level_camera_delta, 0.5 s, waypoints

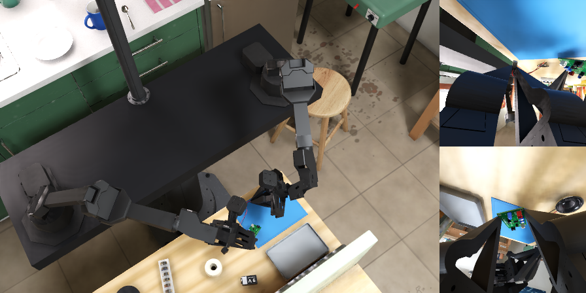R 29 1325 402, 50 84 22, -81 36 47, 34. L 50 1312 514, -78 62 -1, -5 -7 -100, 5. Camera 1362, -4 88 48, 100 4 0

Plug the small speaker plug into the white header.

R522511544489468482495 L500501506488522508495
